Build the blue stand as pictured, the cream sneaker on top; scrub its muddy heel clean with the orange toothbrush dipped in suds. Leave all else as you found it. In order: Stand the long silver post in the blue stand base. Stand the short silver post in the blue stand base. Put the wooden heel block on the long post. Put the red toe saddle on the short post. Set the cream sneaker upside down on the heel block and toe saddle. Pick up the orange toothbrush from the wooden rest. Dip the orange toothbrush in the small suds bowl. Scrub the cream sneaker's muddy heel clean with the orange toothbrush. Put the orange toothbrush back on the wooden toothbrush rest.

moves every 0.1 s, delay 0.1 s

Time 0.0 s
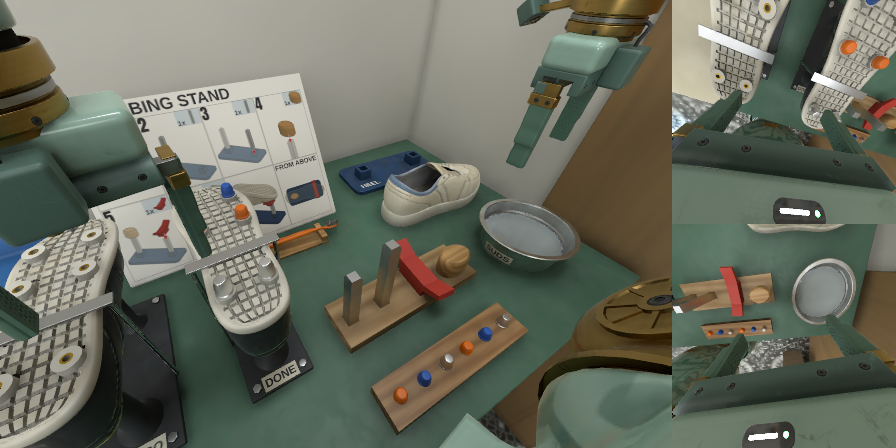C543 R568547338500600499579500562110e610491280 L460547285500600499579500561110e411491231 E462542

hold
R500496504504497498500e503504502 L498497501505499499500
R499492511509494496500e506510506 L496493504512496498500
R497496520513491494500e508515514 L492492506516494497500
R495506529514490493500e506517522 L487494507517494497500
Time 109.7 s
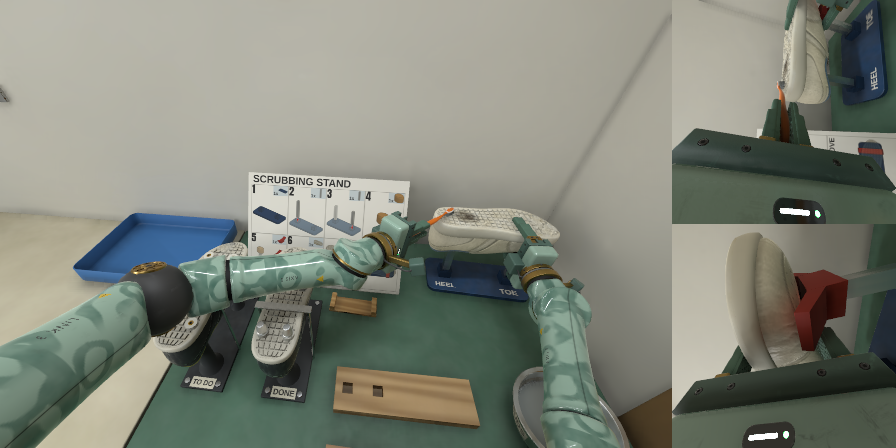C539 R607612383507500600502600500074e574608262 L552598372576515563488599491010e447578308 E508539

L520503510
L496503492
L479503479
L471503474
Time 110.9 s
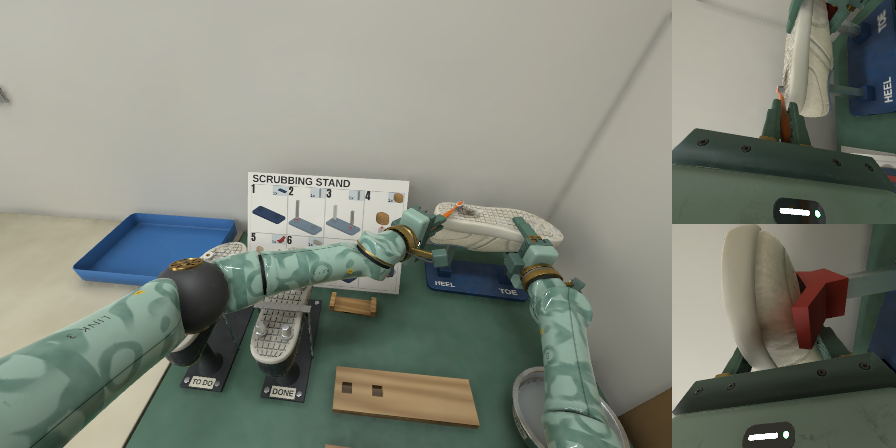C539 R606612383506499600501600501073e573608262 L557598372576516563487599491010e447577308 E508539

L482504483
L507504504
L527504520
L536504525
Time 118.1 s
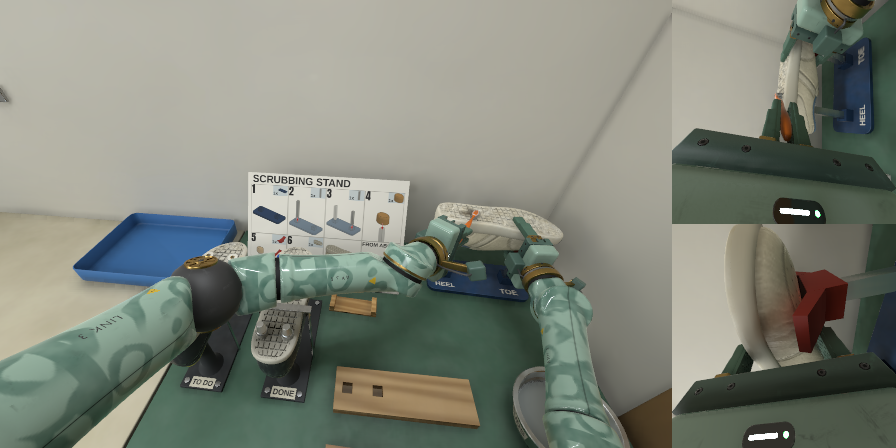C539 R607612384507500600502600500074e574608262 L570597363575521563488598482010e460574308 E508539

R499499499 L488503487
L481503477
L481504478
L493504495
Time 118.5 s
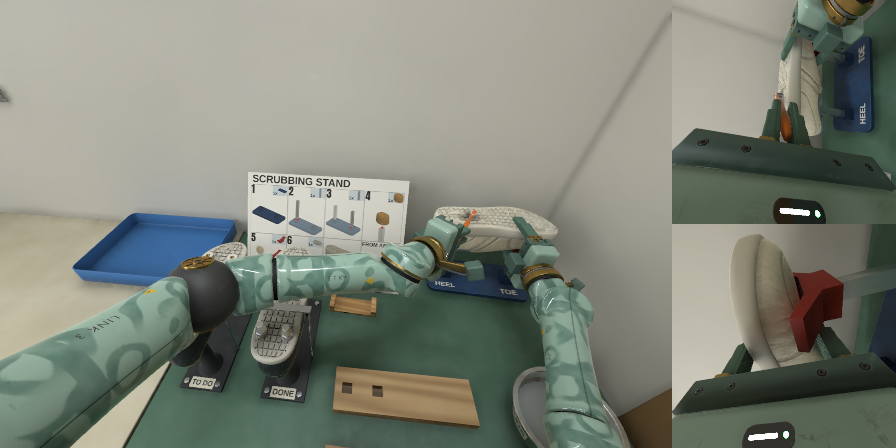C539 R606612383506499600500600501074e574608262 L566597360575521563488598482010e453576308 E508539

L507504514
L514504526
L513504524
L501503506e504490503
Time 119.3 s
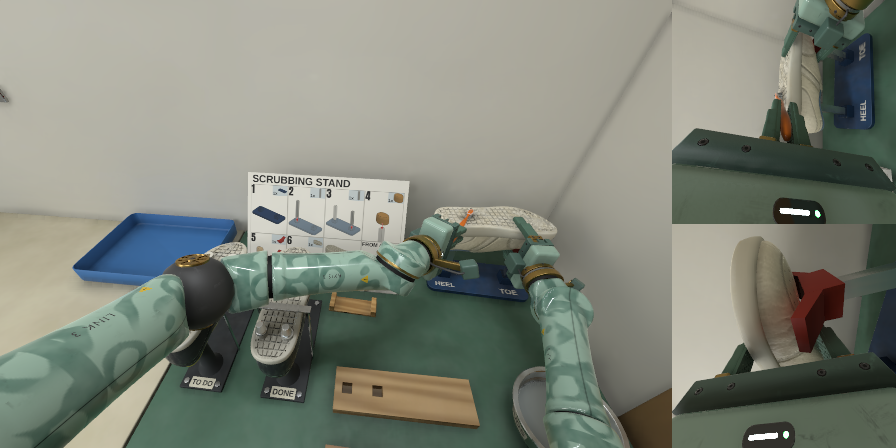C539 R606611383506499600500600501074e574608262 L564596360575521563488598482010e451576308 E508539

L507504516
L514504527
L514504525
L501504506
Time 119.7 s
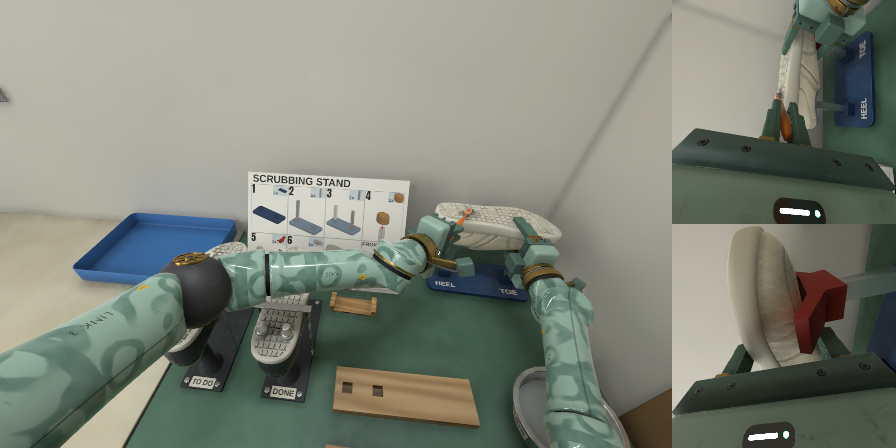C539 R607612383507501600502600499074e575608262 L567597366575521563487598482010e459573308 E508539

L487503486
L479503474
L479504475
L492505494
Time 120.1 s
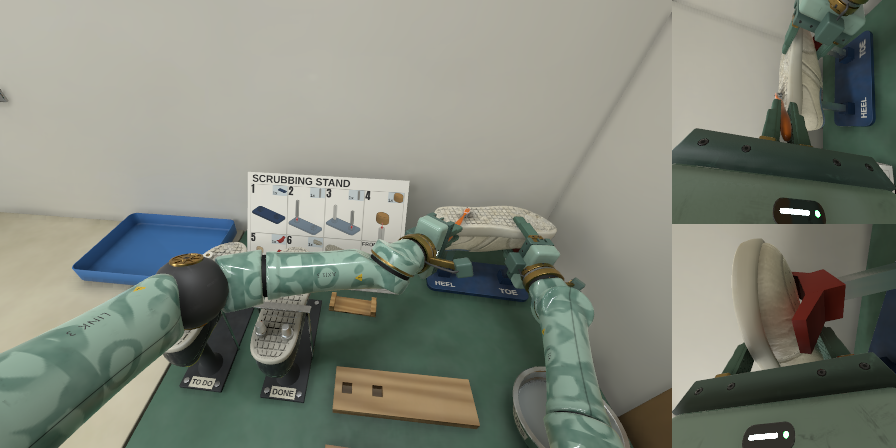C539 R606611383506499600500600501073e574608262 L562596361575521563488598482010e449576308 E508539

L507505516
R500500500500500500507 L515504528
L515504526
L502504507
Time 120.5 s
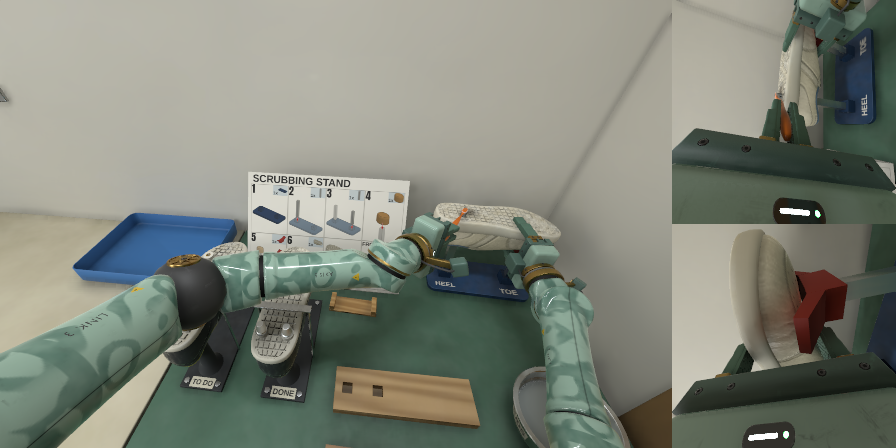C539 R607612383507500600502600500073e574608262 L565596367575521563488598482010e457573309 E508539

L487504487e483497504
L479504475
L479504476
L492505495
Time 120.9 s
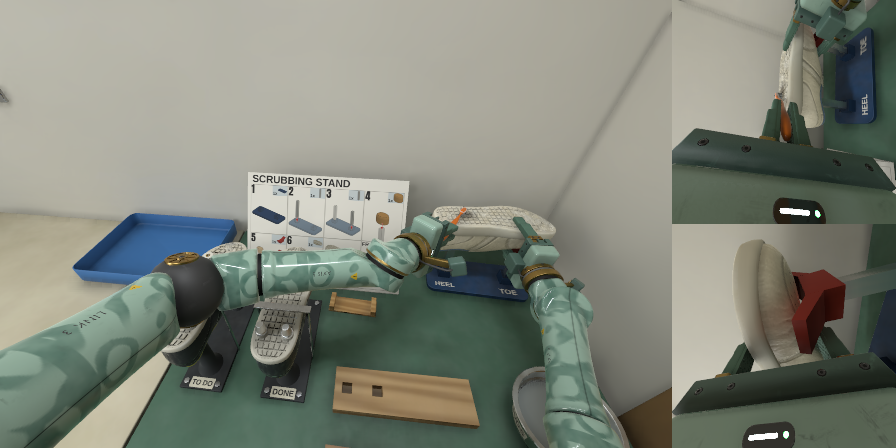C539 R606612383506499600500600501073e574608262 L560596362575520563488598483010e448576309 E508539

L506505515
L514505526
L513504525
L501504507
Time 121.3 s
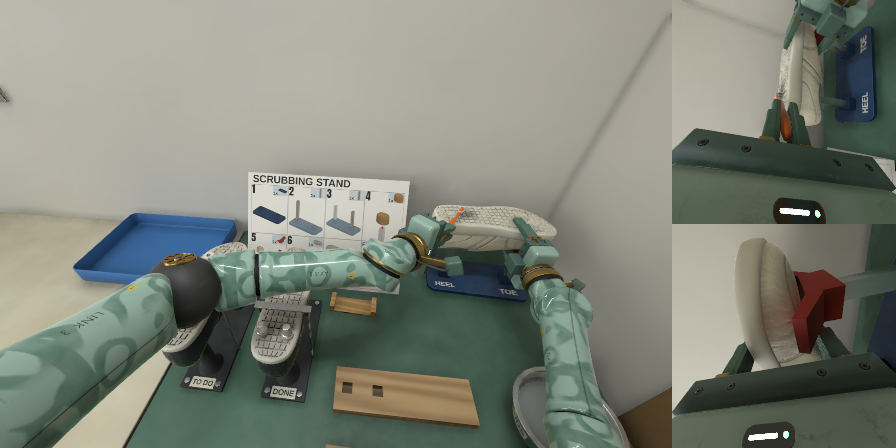C539 R606612383507500600502600500073e574608262 L563597368575521563488598482010e455573309 E508539

L488504488
R499499500501500501500 L481504478
L481504479
L493505495
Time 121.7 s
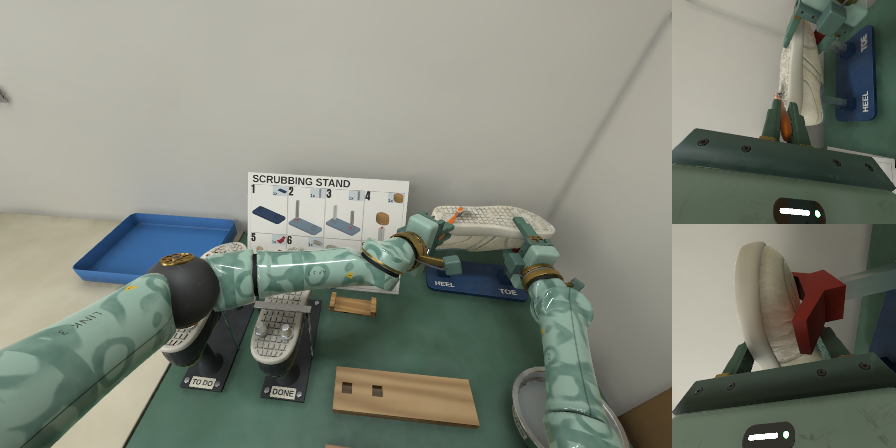C539 R606612383506499600500600501072e574608262 L559596363575520563488598483010e447576309 E508539

R501500499500500500509 L506505514
R500500500500500500500 L513505524
L513505523
L502504505e506490504
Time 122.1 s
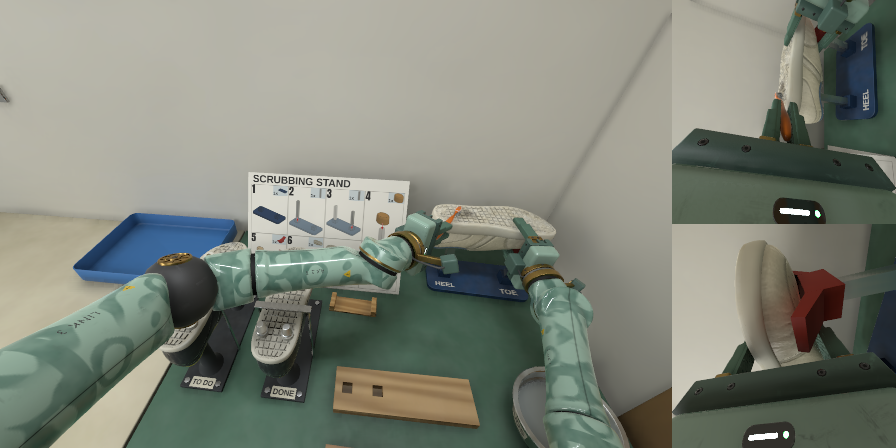C539 R606612383507500600501600500073e574608262 L561597368575521563488598482010e453574309 E508539

R499499500501499501507 L491504487e487496504
L485504477e478501503
L483504476
L488505484
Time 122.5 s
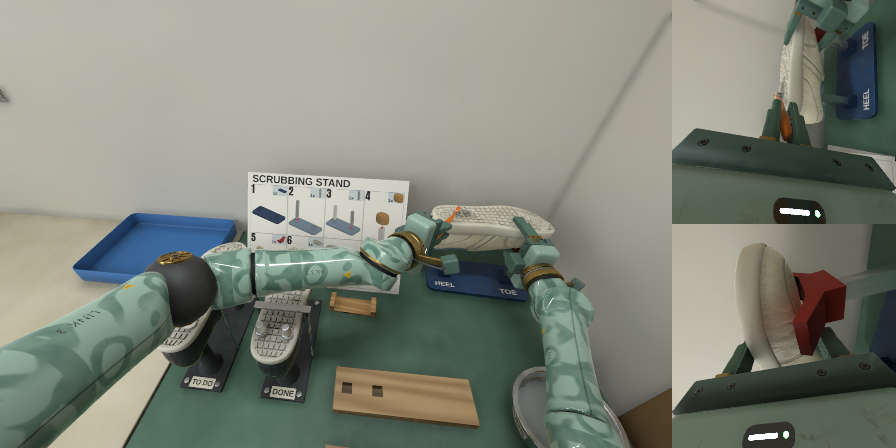C539 R606611383506499600500600501073e574608262 L558596363575521563488598483010e446575309 E508539

R500500499500501499509
L498505498
hold
L498505499496499502500
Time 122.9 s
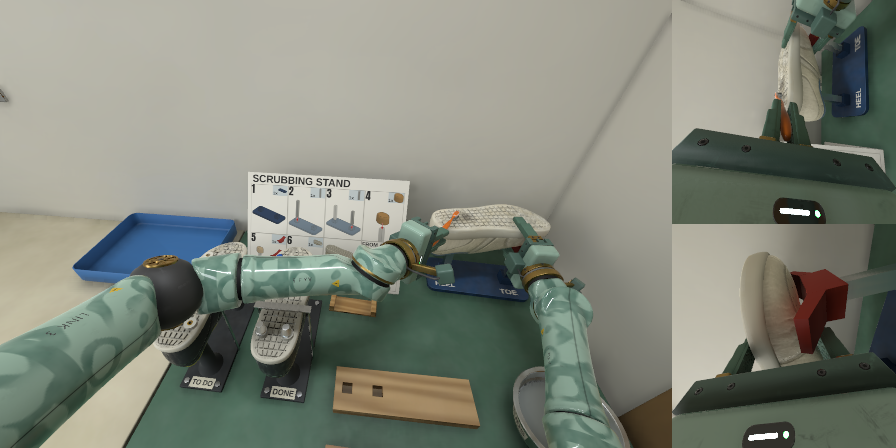C539 R606611383506499600501600501073e574609262 L556596361575520563488598483010e444576309 E508539

hold
hold
R500501500499500500525 L498493499
R499501501 L500484499
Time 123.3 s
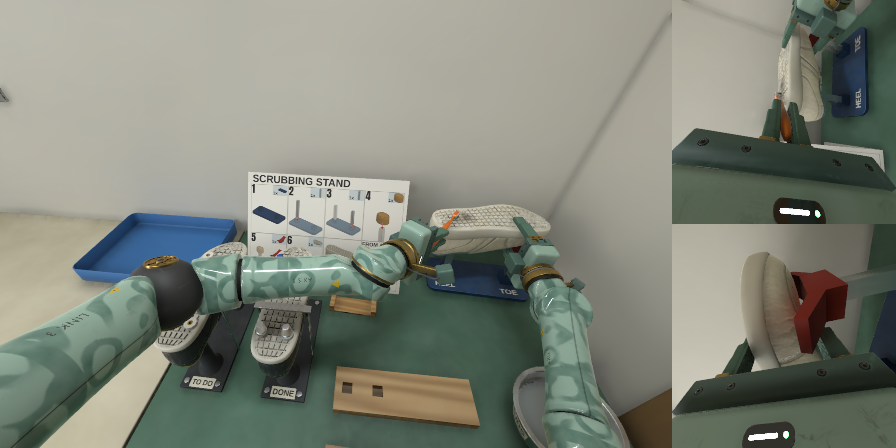C539 R606611383507499600501600501073e574609262 L556596360575520563488598482010e444575310 E508539

R494501503500498500500 L507485499
R487501505500496499500 L514494499
R484501507500495498500 L518499500
R486501506500495498500 L517500500
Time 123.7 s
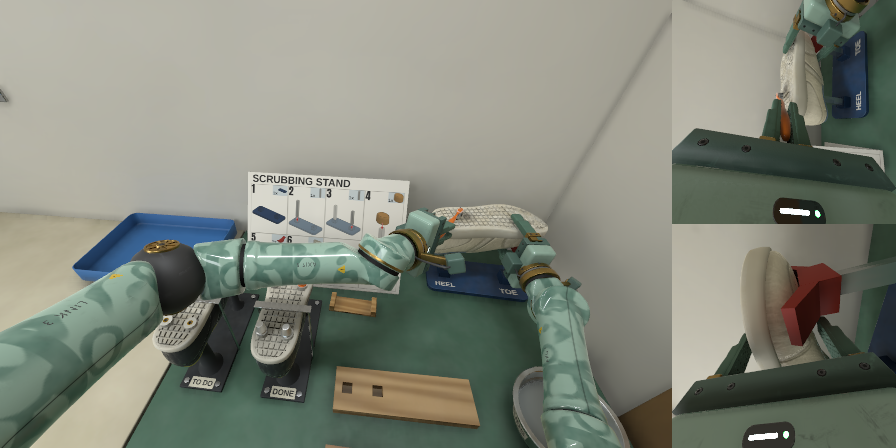C539 R603612385503499600501600500098e574608264 L560592360574524563486597479010e449571311 E508539

R491501503 L511500499
hold
R499499500
R500499500500499500473
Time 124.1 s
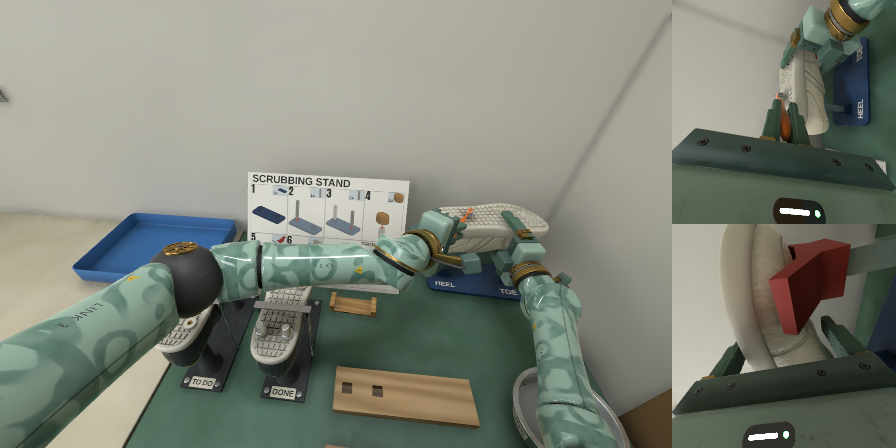C539 R600613386500499600503600501098e573607264 L564592360574524563486597479010e452571310 E508539

hold
hold
hold
hold
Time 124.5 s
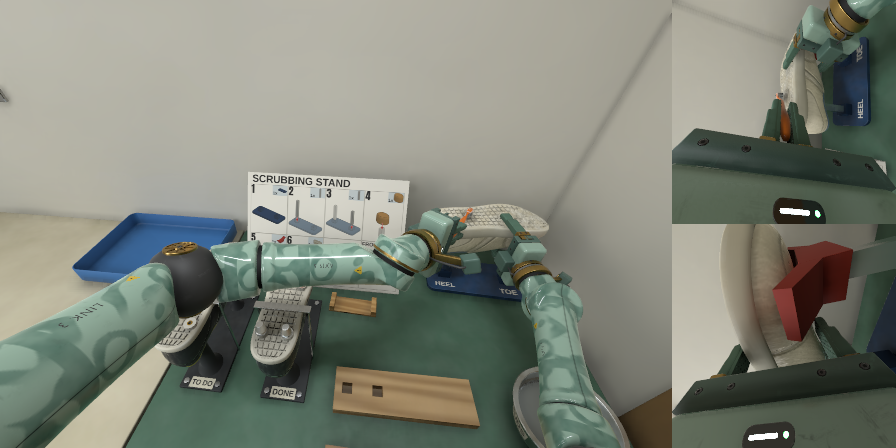C539 R600612386499499600502600501079e574607264 L564592360574524563486597479010e452571310 E508539

hold
hold
hold
R500500499500501499490
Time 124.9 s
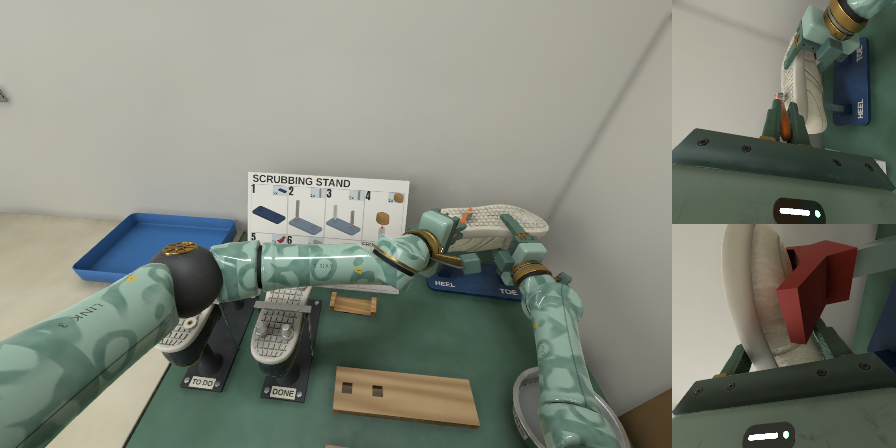C539 R600612386499499600502600501077e574607264 L564592360574524563486597479010e452571310 E508539

R502500498500504499500
R504500496499507499500
R506500494499509499500
R507499493500509499504
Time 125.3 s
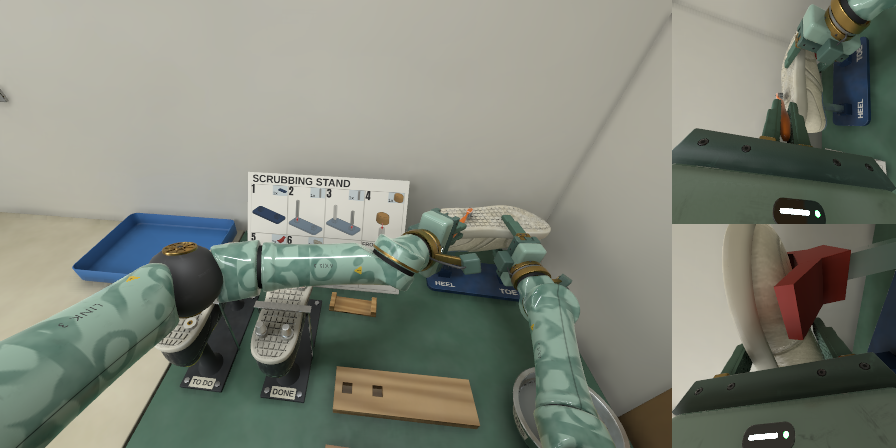C539 R601613385506500600501600500075e571608263 L564592360574524563486597479010e452571310 E508539

R506499494501508499500
R506499494500508500500
R505499495500506500500
hold
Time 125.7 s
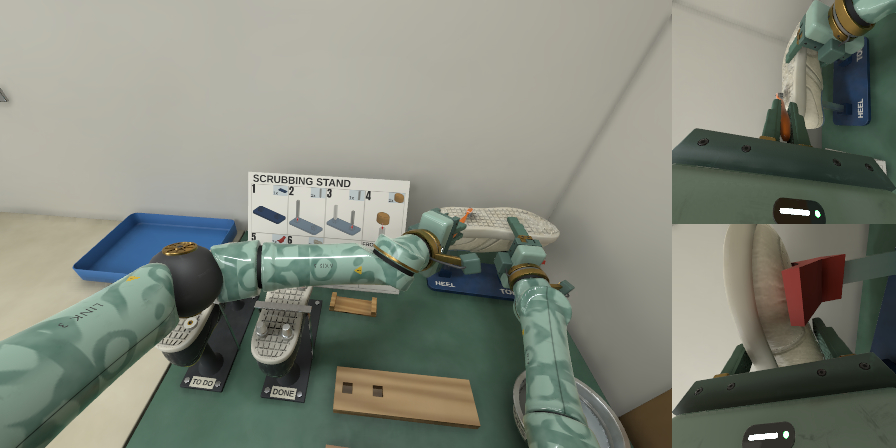C539 R604612383517499599503600500076e568609262 L564592360574524563486597479010e452571310 E508539

R501500499
hold
hold
hold
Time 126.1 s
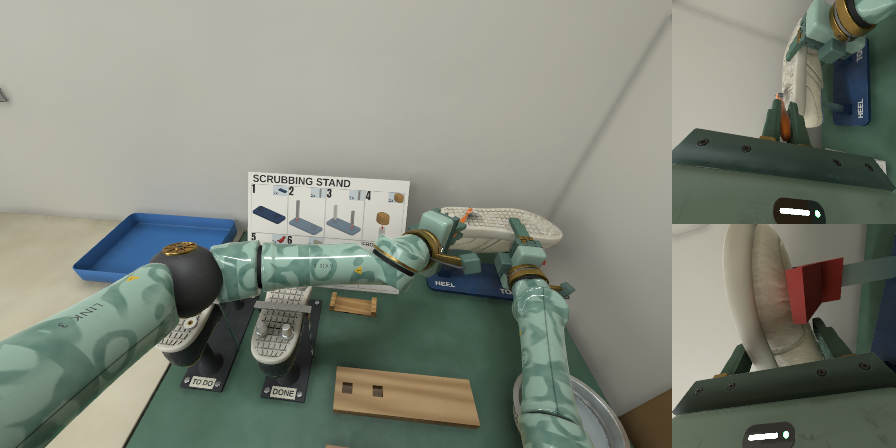C539 R604612383519499598503600500076e567610262 L564592360574524563486597479010e452571310 E508539

R500500500500500501506 L495504497
L491508494
L490512494
L495513499
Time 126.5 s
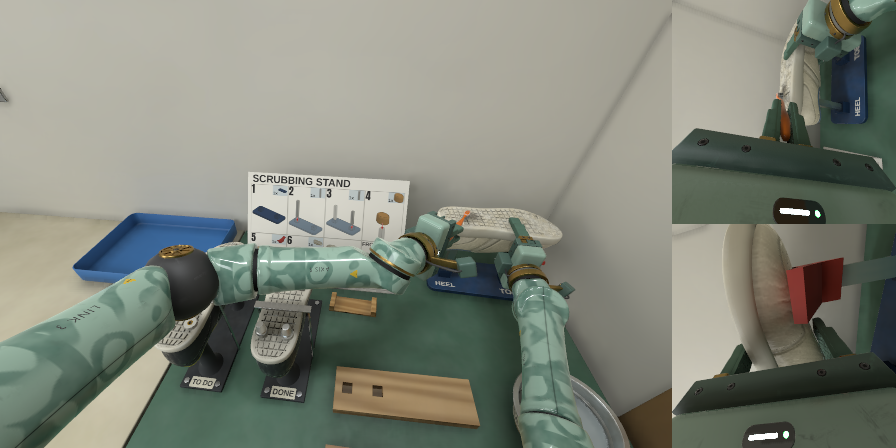C539 R604612383519499598503600500077e567610262 L562594359574524563486597479010e450573310 E508539

R501500499 L509509518
L520506533
L513504518
L496503493e494495503
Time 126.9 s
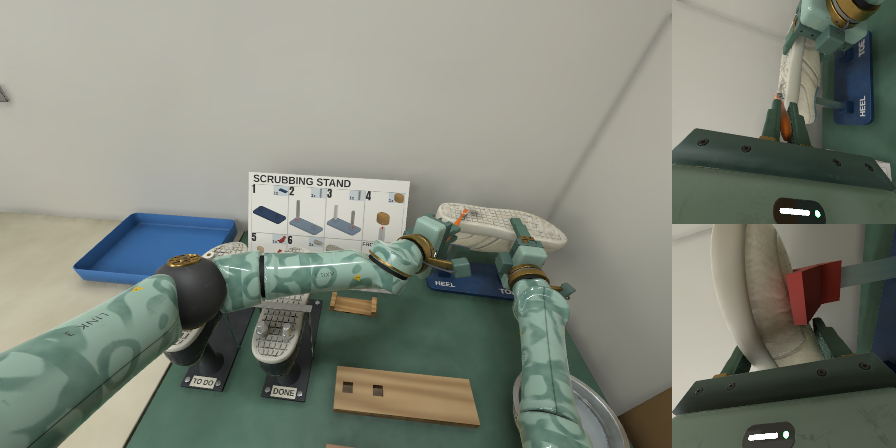C539 R605612383520500598502600500077e566610263 L565596365575521563488598482010e455574309 E508539

L486503478
L486503478
L499504494
L511504512
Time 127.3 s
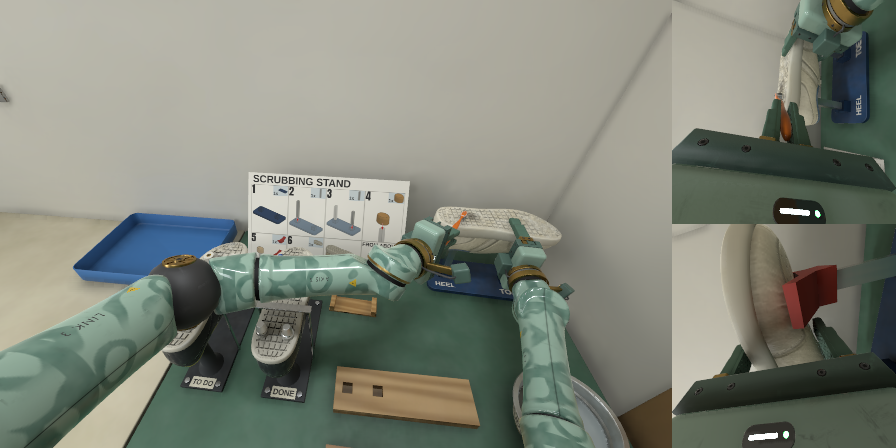C539 R604612383518499598501600501077e567610261 L561596360574521564488598482010e450576309 E508539

L517503522
L517503521
L506503504
L492503486
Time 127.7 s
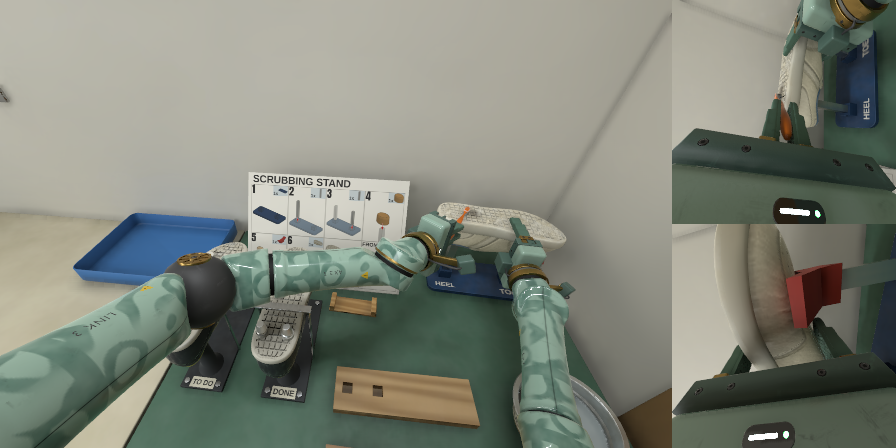C539 R605612383520500598503600500076e567609262 L567597366574521563488598481010e457574309 E508539

L485503474
L487503474
L499503492
L511504513
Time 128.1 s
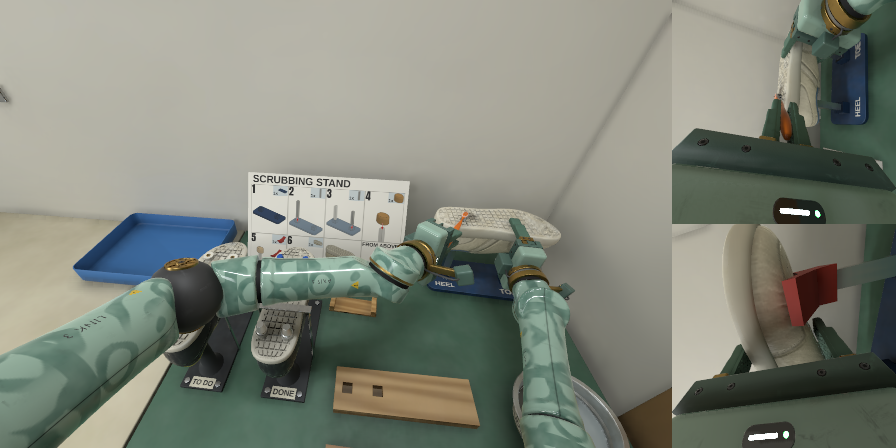C539 R604612383519499598502600501077e567610262 L562596358574521564488598482010e451577308 E508539

L518503524
L518503522
L506503505
L493503485e488497505
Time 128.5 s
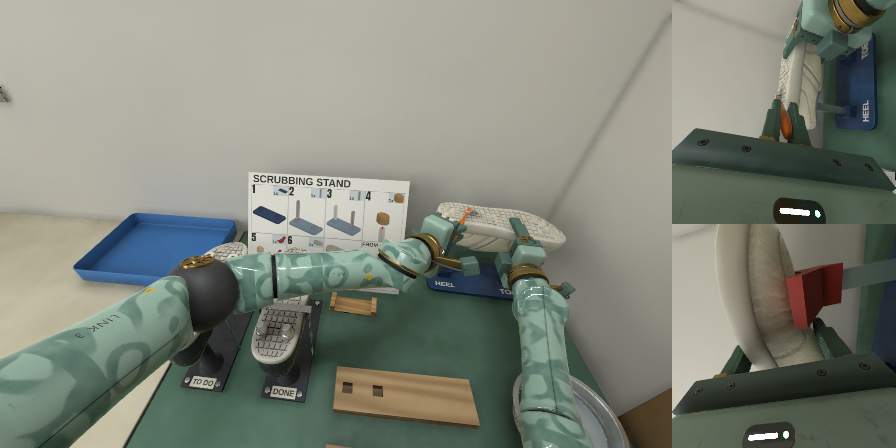C539 R605612383520500598503600500076e567609262 L568597366574521563488597481010e458574308 E508539

L485503473
L486503474
L498504492
L511504512
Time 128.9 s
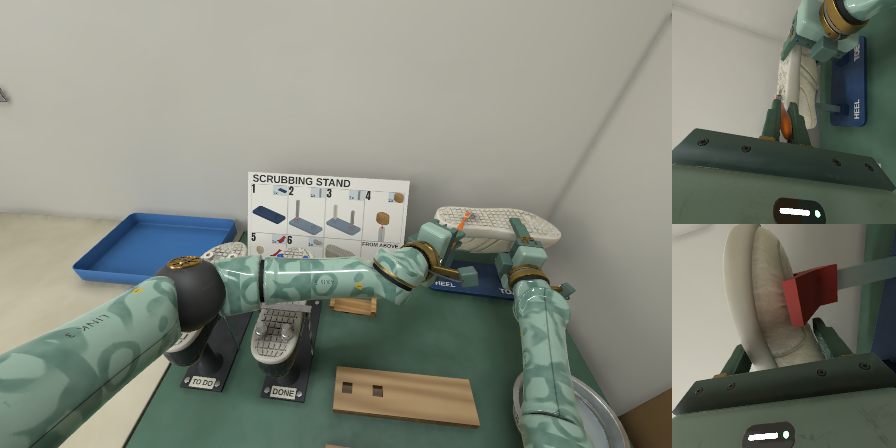C539 R604612382519499598502600501077e567610262 L563596357574521564488598482010e452576308 E508539

L518503524
L518503523
L507503506
L493504486
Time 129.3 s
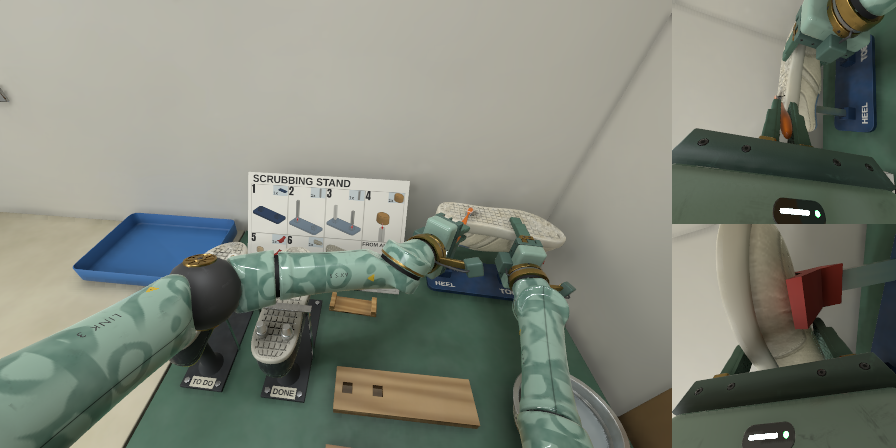C539 R605612383520500598503600500076e566610262 L569596365574521563488598482010e459574308 E508539

L486503474
L486503475
L498504493
L510504512
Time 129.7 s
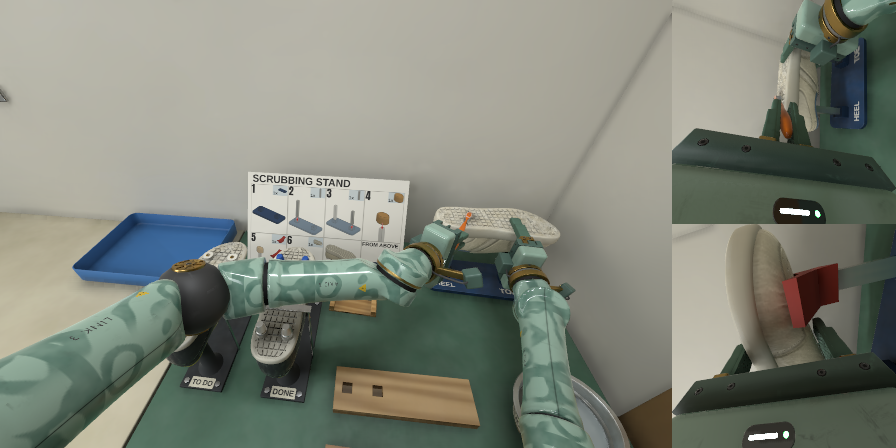C539 R604612382519499598501600501076e567610262 L565596357574521564488598482010e453577308 E508539

L518503522
L517503519
L501503494e499493503
L486503474
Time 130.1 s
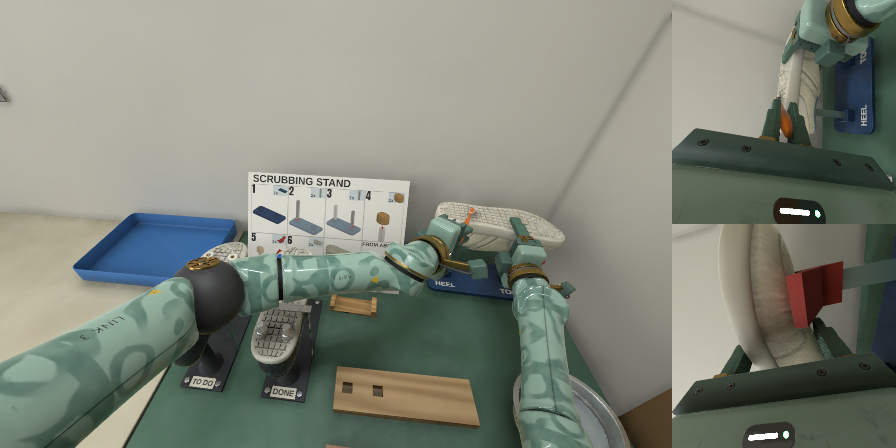C539 R605612383520500598503600500076e566609263 L570596364574521563488598482010e460574307 E508539

L497503490
L514504516
L507503505
L488503478
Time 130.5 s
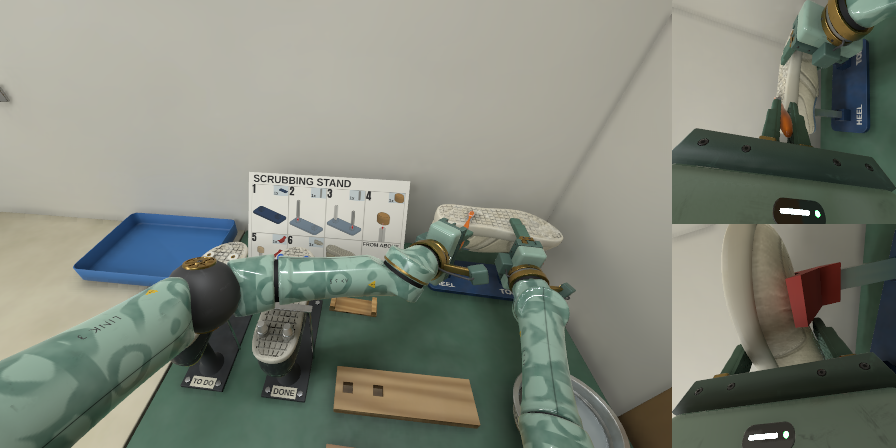C539 R605612383520499598503600500076e566609262 L570597362574521564488598482010e459575307 E508539

L484503475
hold
hold
hold
